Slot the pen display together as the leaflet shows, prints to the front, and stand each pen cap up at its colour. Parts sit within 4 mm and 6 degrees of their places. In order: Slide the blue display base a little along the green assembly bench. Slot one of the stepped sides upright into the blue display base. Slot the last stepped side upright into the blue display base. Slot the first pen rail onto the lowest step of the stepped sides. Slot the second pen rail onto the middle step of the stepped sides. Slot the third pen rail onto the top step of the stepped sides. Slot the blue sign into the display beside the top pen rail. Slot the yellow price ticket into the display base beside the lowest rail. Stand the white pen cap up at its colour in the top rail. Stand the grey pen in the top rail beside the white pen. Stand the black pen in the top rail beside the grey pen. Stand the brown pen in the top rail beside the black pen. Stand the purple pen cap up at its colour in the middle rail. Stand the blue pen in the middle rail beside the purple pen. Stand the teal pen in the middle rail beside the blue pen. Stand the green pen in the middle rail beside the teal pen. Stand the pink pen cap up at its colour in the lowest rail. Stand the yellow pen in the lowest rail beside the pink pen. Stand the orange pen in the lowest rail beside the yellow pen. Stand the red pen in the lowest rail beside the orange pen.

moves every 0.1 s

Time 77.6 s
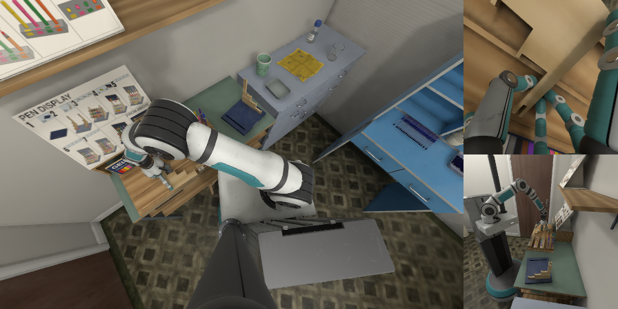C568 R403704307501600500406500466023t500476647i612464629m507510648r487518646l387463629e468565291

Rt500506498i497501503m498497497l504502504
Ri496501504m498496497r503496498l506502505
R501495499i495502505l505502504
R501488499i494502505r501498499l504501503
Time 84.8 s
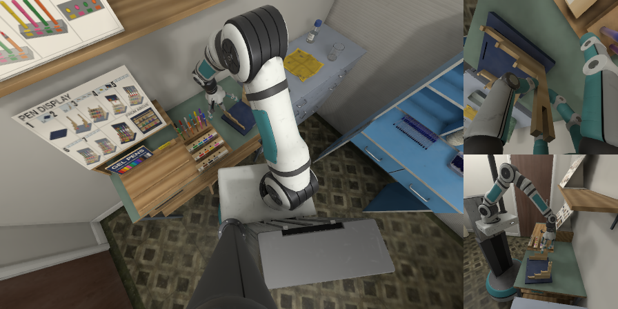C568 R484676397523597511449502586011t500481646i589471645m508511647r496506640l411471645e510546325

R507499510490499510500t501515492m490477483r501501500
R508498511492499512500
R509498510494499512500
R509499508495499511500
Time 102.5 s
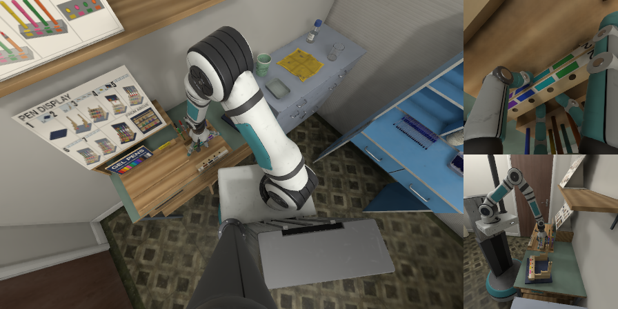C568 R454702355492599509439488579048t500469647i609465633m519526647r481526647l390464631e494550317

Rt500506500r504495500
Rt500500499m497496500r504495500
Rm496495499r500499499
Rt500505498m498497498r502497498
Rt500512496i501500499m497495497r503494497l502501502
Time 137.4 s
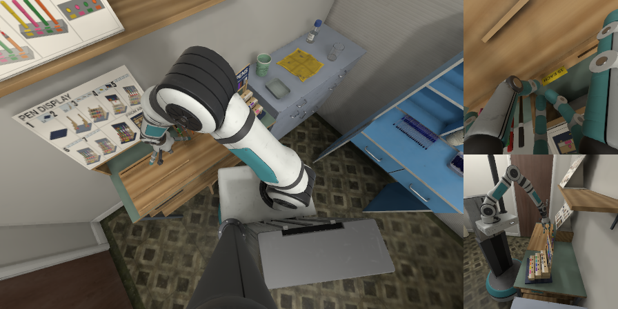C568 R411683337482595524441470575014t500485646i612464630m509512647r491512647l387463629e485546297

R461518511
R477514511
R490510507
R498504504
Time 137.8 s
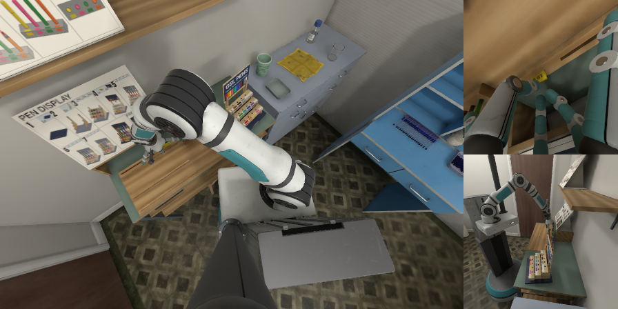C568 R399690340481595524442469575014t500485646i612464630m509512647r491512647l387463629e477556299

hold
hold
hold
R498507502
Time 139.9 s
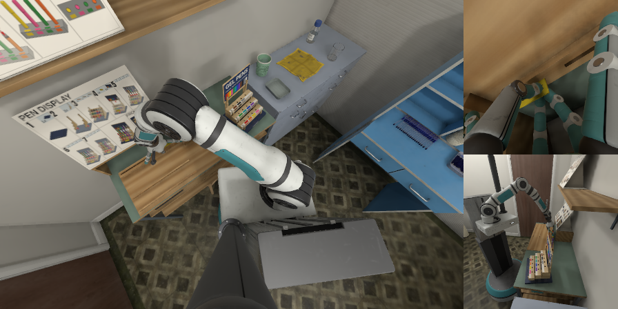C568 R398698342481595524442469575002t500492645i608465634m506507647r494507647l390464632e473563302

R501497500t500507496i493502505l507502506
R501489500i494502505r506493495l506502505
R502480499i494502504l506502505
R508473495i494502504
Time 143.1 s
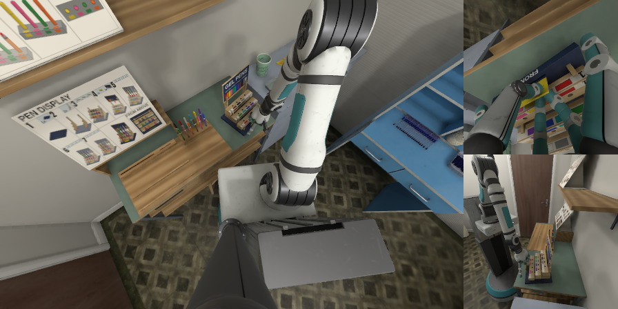C568 R532695383478595520429470564002t500492646i589471645m506507646r494507647l400467640e544542330

hold
hold
R500500499500500499500
R500502499501499497500
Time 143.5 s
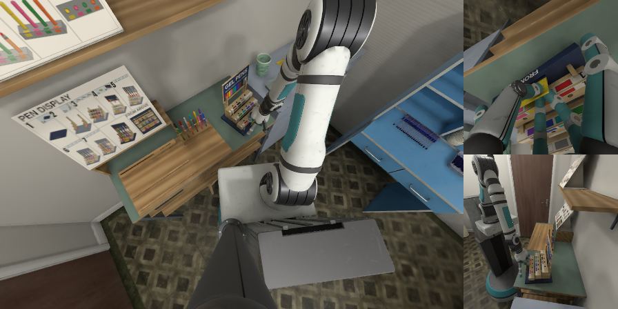C568 R531696383479596520429471564002t500492646i589471645m506507646r494507647l400467640e544542330

R500503500501499497500
R500502499
R501501499
R501501499
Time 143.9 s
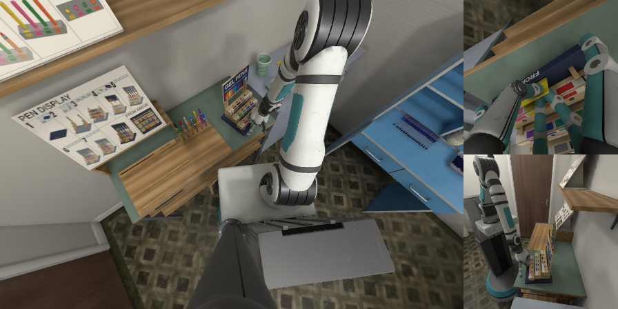C568 R532697383481596520428472563002t500492646i589471645m506507646r494507647l400467640e543543331

R500501500
R500502499
R501502499
R501502499
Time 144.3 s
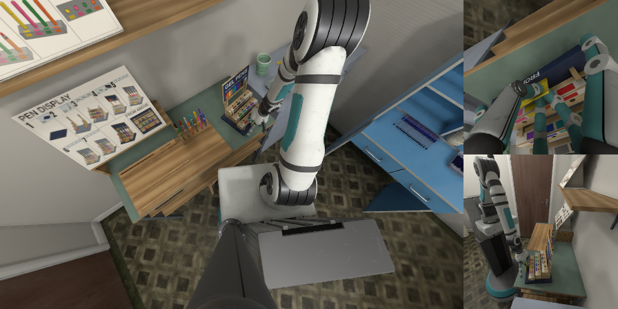C568 R531698383481596520428472563001t500492646i589471645m506507646r494507647l400467640e543543332

R500502499
R501499499
hold
hold
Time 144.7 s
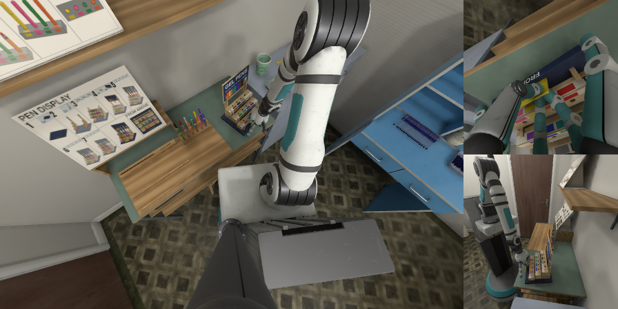C568 R532698383481596520428472563002t500492646i589471645m506507646r494507647l400467640e543543332

hold
R500499499
hold
hold
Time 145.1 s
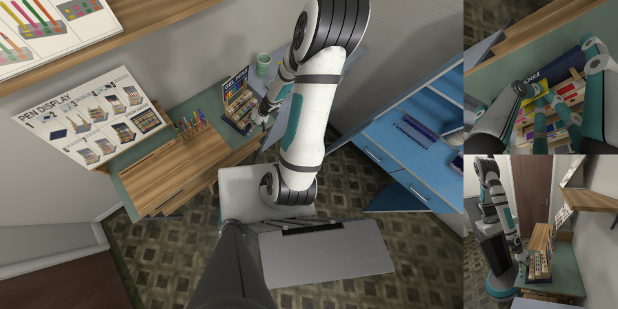C568 R531698383481596520428472563002t500492646i589471645m506507646r494506647l400467640e543543332

R501498499
R501496499
R501495499
R501496499
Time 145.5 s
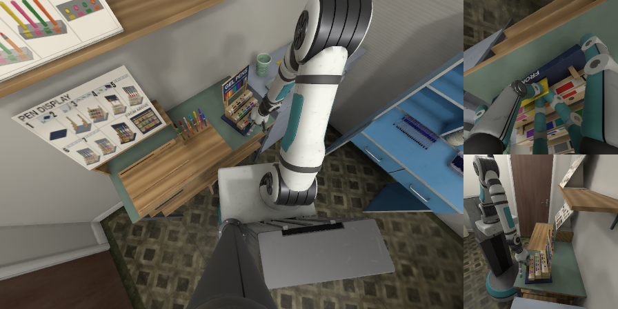C568 R531696383481596520428472563002t500492646i589471645m506507646r494507647l400467640e543542331

R501497499
hold
hold
hold
R500500499499500499500
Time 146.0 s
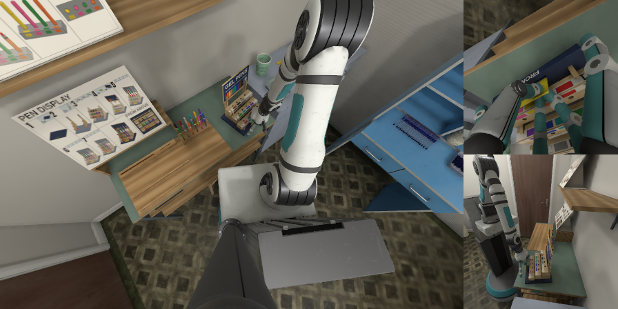C568 R532696383481596520428472563002t500492646i589471645m506507646r494507647l400467640e543542330

R500501499498501497500
R500501500499501497500t500505497m494493495r506494495
R500501500
R501501499
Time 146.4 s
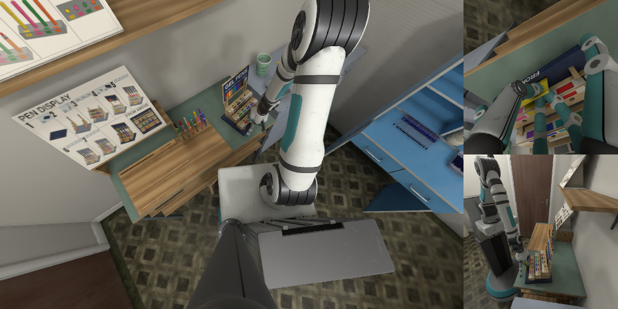C568 R531697383484597519427476564002t500492646i589471645m506506646r494506647l400467640e542542331

R501501499t500506497m494494496
R501501499
R501502499
R501502499
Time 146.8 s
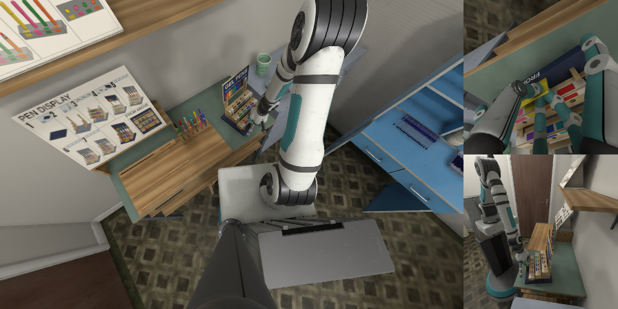C568 R531698383484597519427476564002t500492646i589471645m506506647r494506647l400467640e542543331

R500502499
hold
hold
hold
hold
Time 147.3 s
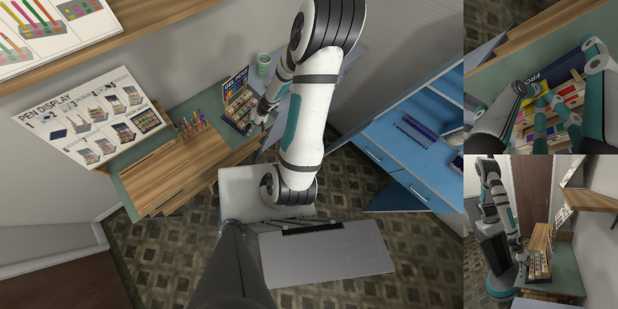C568 R531698383484597519427475564001t500492646i589471645m506506647r494506647l400467640e542543332

R501498499m494494495
R501497499
R501496499
R501496499
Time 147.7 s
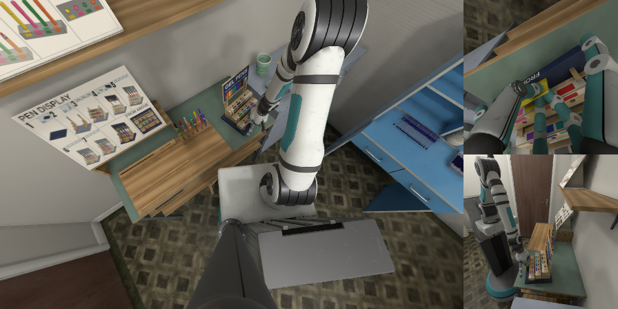C568 R531697383484597519427476564002t500492646i589471645m506506646r494506647l400467640e542543331

R501497499
hold
R501499499
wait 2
R500499500498500500500
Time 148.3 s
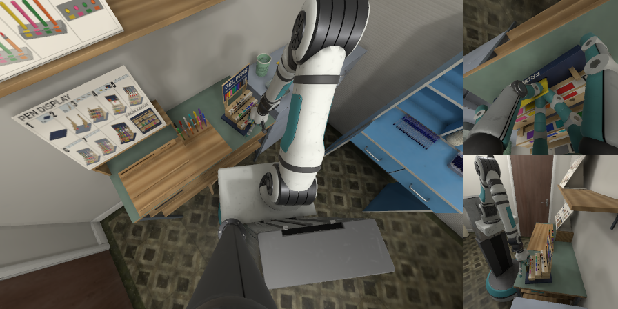C568 R531697383484597519428476565002t500492646i589471645m506506646r494506647l400467640e542542331

R500499500497500501500
R501500500498500501500
R501501500499500500500
R501501499
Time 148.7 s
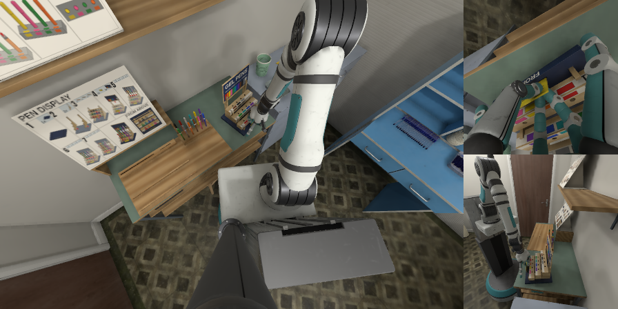C568 R531697383484597516428477565002t500492646i589471645m506506646r494506647l400467640e542543331

R501502499
R501502499
R500502499
hold
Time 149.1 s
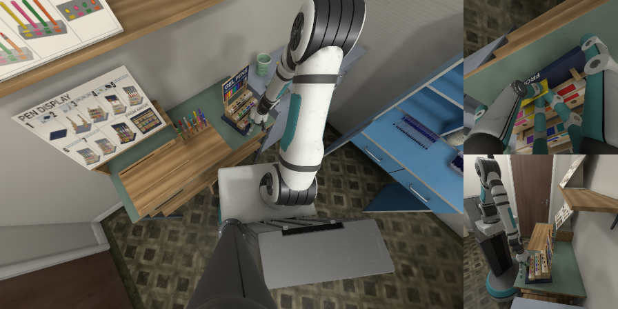C568 R531698383484597516428477565001t500491646i589471645m506506646r494506647l400467640e542544332

hold
Rt500505497
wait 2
R500501498502500503500
R501501499504500505500
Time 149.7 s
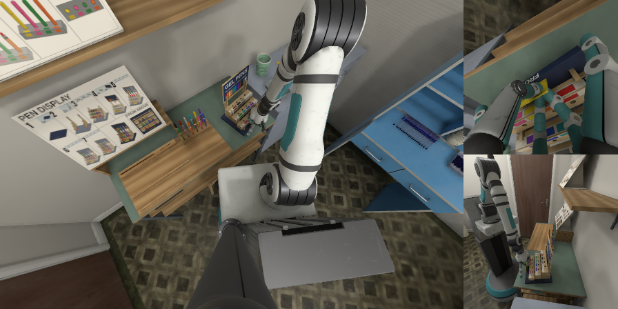C568 R531698383481597518428474565001t500491646i589471645m506506646r494506647l400467640e542544332

R501501499505500506500
R501501499506500507500t500506497
R501502499506500507500r506494495
R501502499506500506500
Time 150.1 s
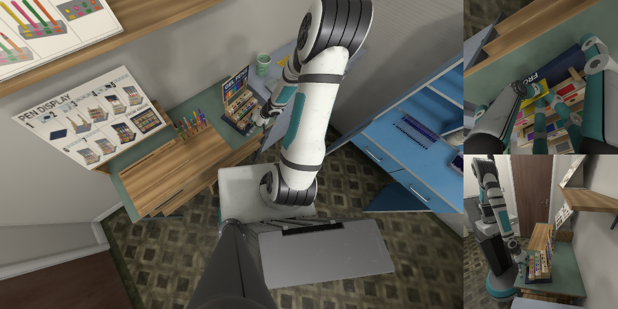C568 R531699383472593525432462562002t500492646i589471645m506507646r494507647l400467640e546545333

R501502500506500505500t500505498
R500502500505500505500t500504498m494493495
R500501500503500504500
hold
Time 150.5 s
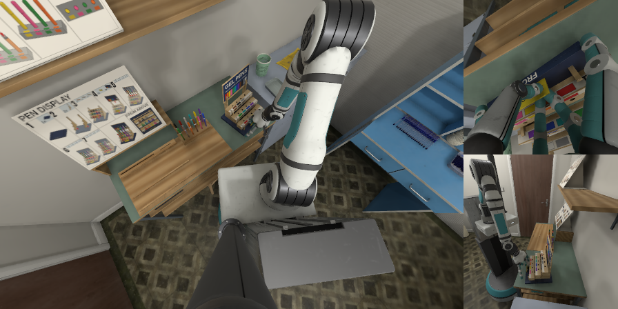C568 R531700384467589531434455560002t500492646i589471645m506507647r494507647l400467640e549546335

R500500499
hold
Rt500503498m494493495
Rt500501499m497497498r503497498
R501500499t500499500m501500500r500501500
R502499498m500501500
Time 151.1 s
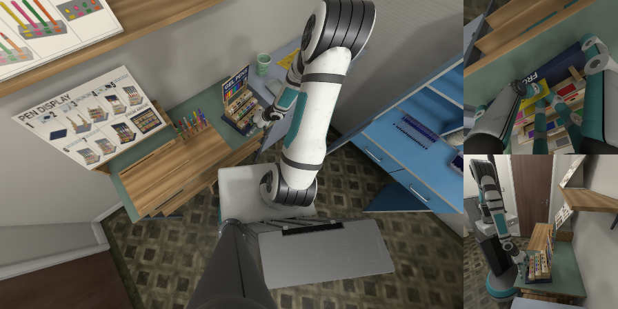C568 R531700383466589531434454560004t500491646i589471645m507508647r493508647l400467640e549546335

Rm501501500r499501500
R502497498t500499500
R502495498t500497500m501501499r499501499
R503490497500498499500t500495501i504499498m503503499r497503499l498499498
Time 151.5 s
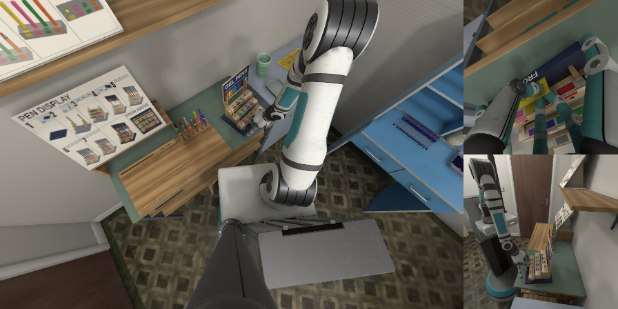C568 R532698383466589531434455560009t500489646i589471645m508510647r492510648l400467640e549546334

R504485496500495498500i514495492m502503498r497503498l494498495
R509479487499493498500t500497501i516494491m502503499r498503499l495498496
R514475477498491498500t500498500i515495490m500501500r500501500l488496490
R500469468498486496500i511496491
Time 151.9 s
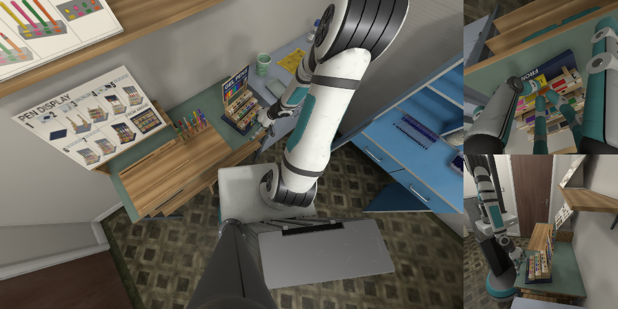C568 R535689376466591525426458552016t500485647i606466635m510513646r490513646l396466637e550539325

R475464464498481494500i505498495
R451466469498475492500l493498494
R437474478498470491500l494498494
R432480486499467490500l496499496
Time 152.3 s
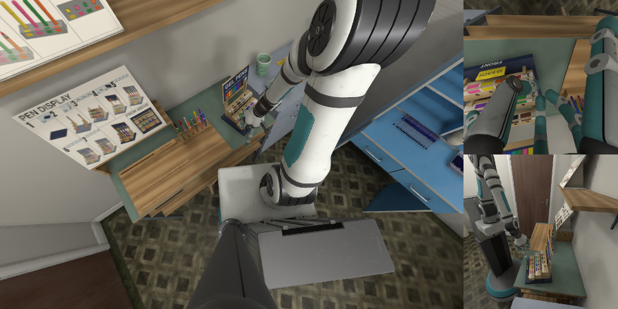C568 R514676364471595511407470519015t500485646i606465635m509513646r490512647l389464631e540528309

R432483490501465489500l497499497
R431485492502464489500
R428486494504463490500l497499498
R425486496505462491500l497499497
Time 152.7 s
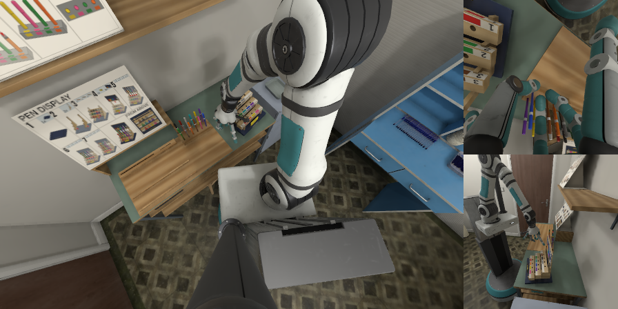C568 R484670361485599504407487466015t500485646i606465635m509512646r490512647l389464631e527528304

R424487499506463492500l498500498
R426489504507466493500
R427490509508470495500
R433492514506477497500
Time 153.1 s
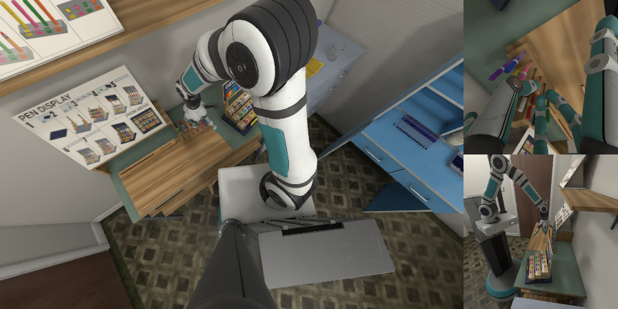C568 R452665364493599509433502425015t500485646i606465635m509512646r490512647l387464629e512533305

R444494519503487499500
R459498519501495500500
R476503514
R489504508
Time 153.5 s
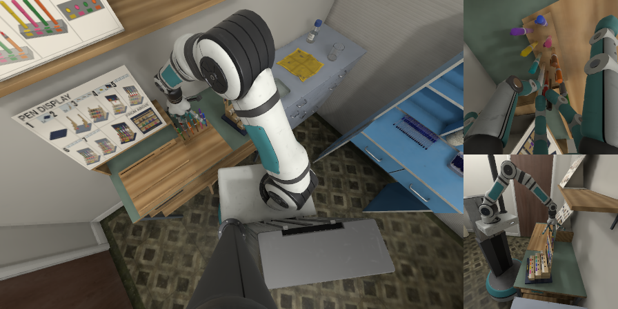C568 R436666371494599509440504420015t500485646i606465635m509512646r490512647l387464629e501541311

R497501503501500501500
hold
hold
R502505499500500501500
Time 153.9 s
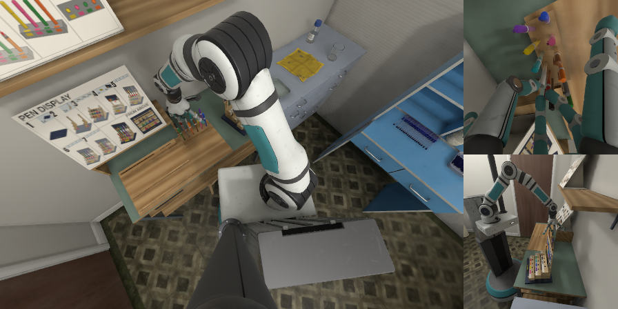C568 R435666372493599510440504420015t500485646i606465635m509512646r490512647l387464629e500542311

R502510498
R503511498
R502508498
R502504499
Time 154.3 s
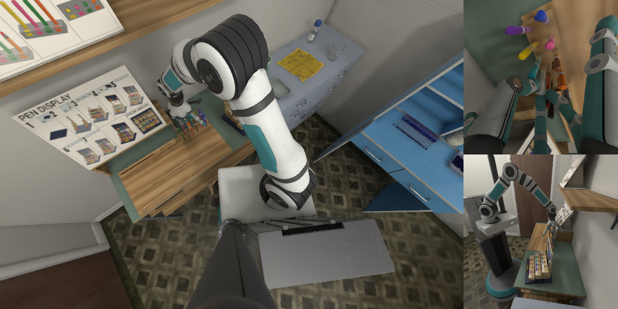C568 R436671372493599510440504420015t500485646i606465635m509512646r490512647l387464629e499543313

hold
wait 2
Rt500503500i507498494m498498500r502497500
Rt500505500m497496500r503496500
Rr503496500
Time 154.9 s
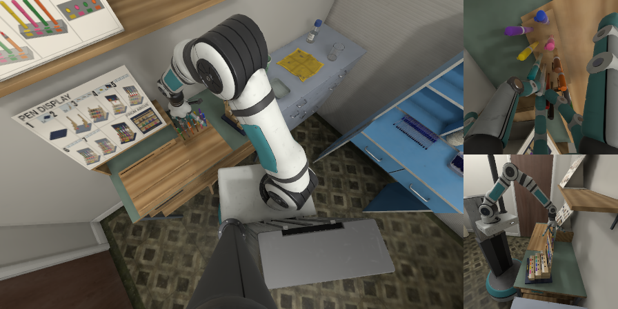C568 R436671372493599510440504420011t500487646i610464632m508511647r492511647l387464629e499543313

Rt500505500m497496500r504496500
Rt500499500m497496500r501500500
Rt500502498m498498498r502498498l501500501
Rt500506496i498501502m497496496r504495496l504501504
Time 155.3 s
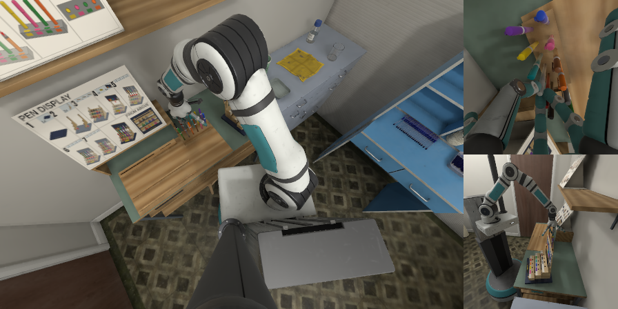C568 R436671372493599510440504420008t500488647i613463629m506509648r493510647l387464629e499543313

Rt500509495i494502506m497496496r505494496l506502505
Rt500507496i493502506r503495497l506502505
Rt500506497i492502506l506502505
R501498499i494502505l506502505
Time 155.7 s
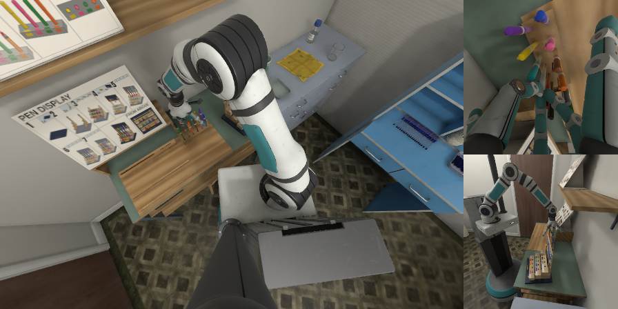C568 R436671372493599510440504420006t500489646i604466637m506509646r493509647l393466634e499543313

Ri497501503l506502505
R501495499i499501501l506502504
R501490499l506502504
R501482499t500507496i498501501r503494496
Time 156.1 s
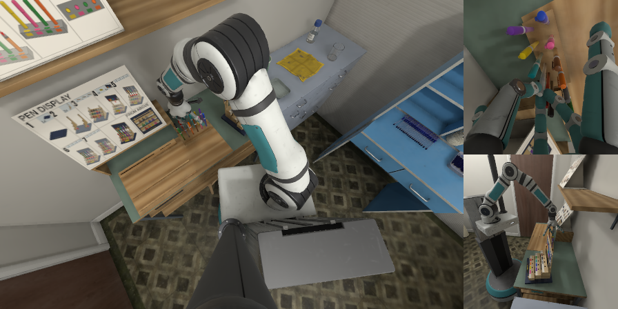C568 R436670372493599510440504420006t500489646i601467639m506509646r493509647l400468639e500542312

R501474499i499500501l505502503
R503464498501500502500
R506455496503500504500i498501501m497495497l504501502
R512446494505500505500i498501501r503494497l503501502
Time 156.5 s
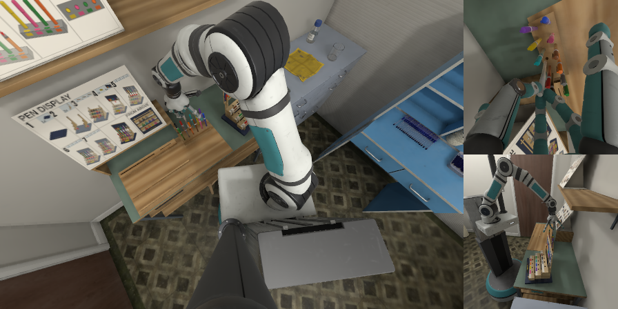C568 R437655371490599512440504420006t500489646i599468640m506509646r493509646l405470643e507536306

R517437493507500507500
R522432495506499506500i497501501l503501501
R527432499i496501502l501500500
R533436504500498500500
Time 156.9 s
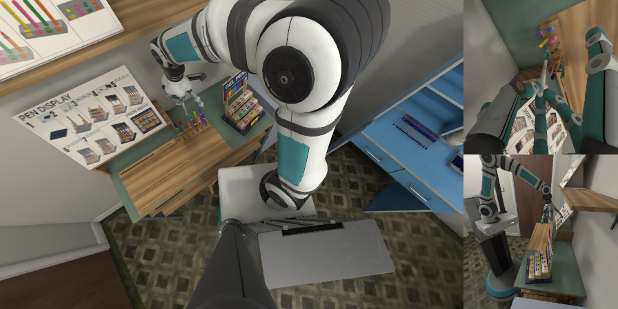C568 R445626370482596520440505420006t500489646i595469642m506509646r493509647l409471644e523525292

R539440509500496499500i495501502l502500501
R546447515500496499500
R553455521500496499500
R559467526500496499500i498501501
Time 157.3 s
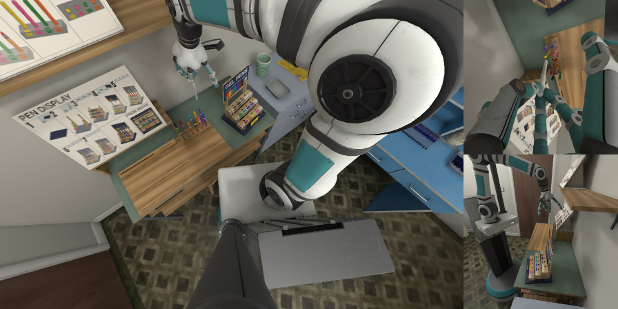C568 R464603376481596519445506417006t500489646i590470644m506509646r493509647l410471645e535522283

R563478530500496499500
R564489534500496499500
R564497536500495499500
R563506538501495499500
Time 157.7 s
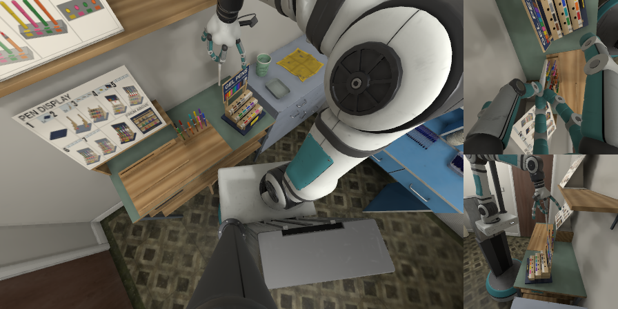C568 R491597390480596518451506413006t500489646i589471645m506509646r493509647l411471645e538522284

R561515539501496498500
R555525539501497498500
R547538538501497499500
R535549535499497498500
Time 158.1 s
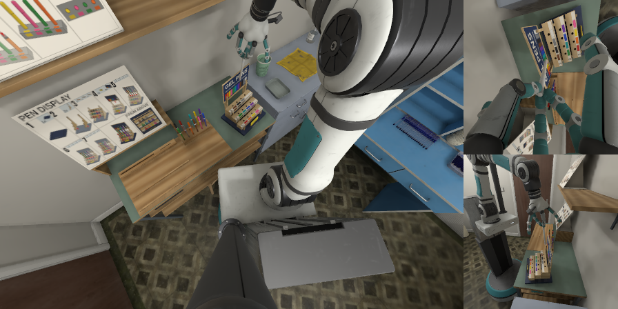C568 R514608407480596518456507411006t500489646i589471645m506509646r493509647l411471645e539525298

R522559531496498494500
R509560525495499492500
R499555517495499493500
R495542509497499495500
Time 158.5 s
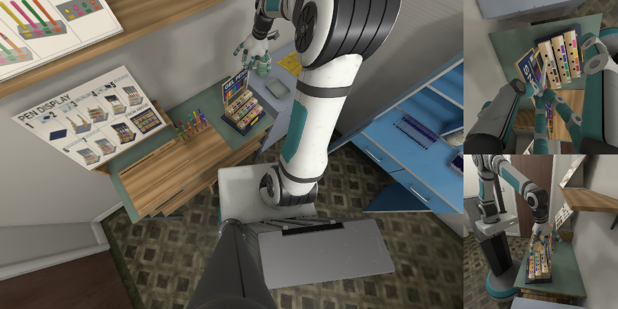C568 R520633418488599509459504409006t500489646i589471645m506509646r493509647l411471645e537533317

R496529504
R498516501
R500506499500500500500
Rr502493496
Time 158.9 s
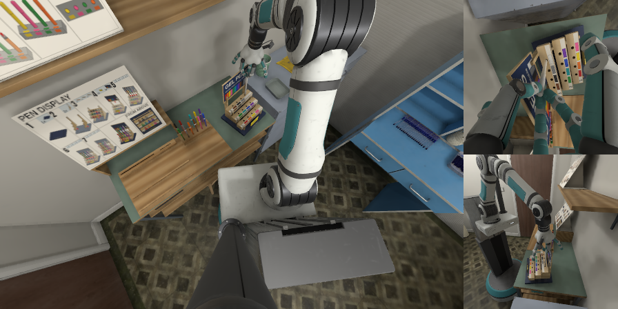C568 R518641419490599508459504409006t500489646i589471645m506509646r493509647l411471645e536536322

hold
hold
R500502498
R499504498
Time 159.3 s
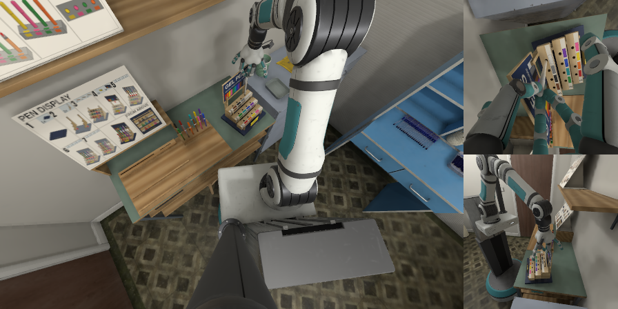C568 R518642419490599508459504409006t500489646i589471645m506509646r493508647l411471645e536536322

R499503498
R500502498
R501503499
R501504499
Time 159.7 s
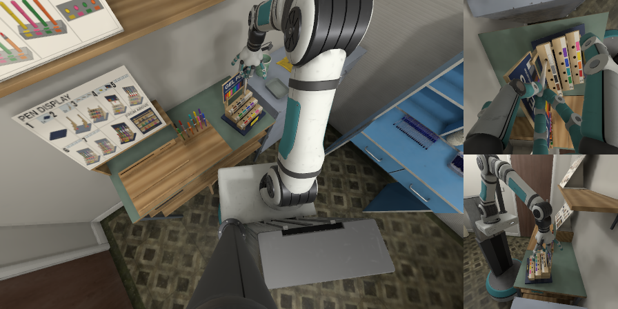C568 R517643419490599508459504409006t500489646i589471645m506508646r492508646l411471645e536537323

hold
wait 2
R502500499m498496498r504494497
R502499499
R501497499
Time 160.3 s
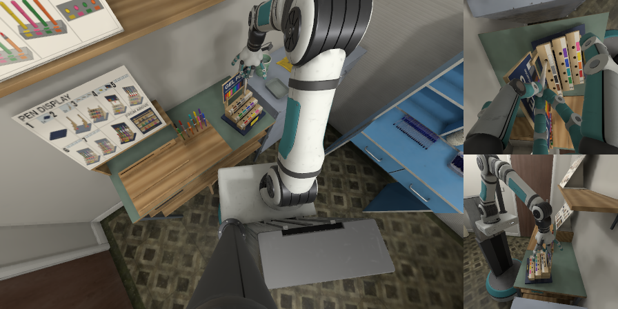C568 R518643419490599508459504409006t500489646i589471645m506508646r492508647l411471645e536537323

R501496499
hold
hold
hold
R502499497
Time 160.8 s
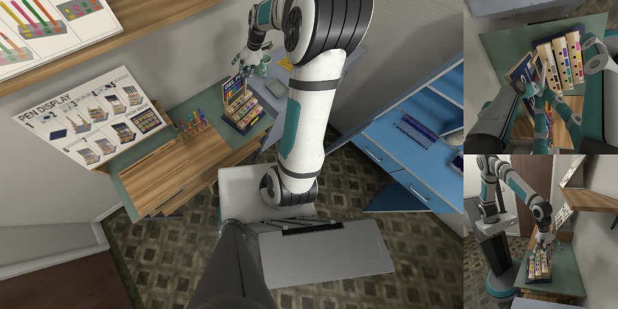C568 R518643419490599508459504409006t500489646i589471645m506509646r493509647l411471645e536536322

R502499496
hold
R501501498
R501503499
